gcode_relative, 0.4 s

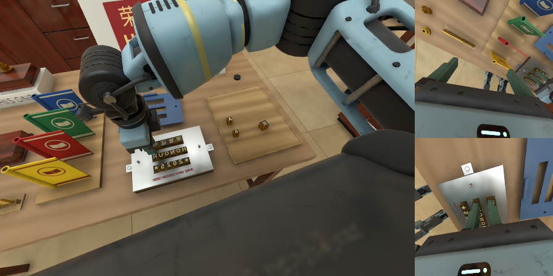R 441 45 62, 1 0 -100, 100 -10 1, 19. L 450 350 233, 0 0 -100, 20 -98 0, 110. Base. Head -20 58. Camera 200 -24 427, 50 -18 -85, -35 -94 0

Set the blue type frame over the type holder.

T1 G91 G1 X87.9 Y-5.4 Z-0.2 A-0.2 B0.3 C-2.0 S19.3
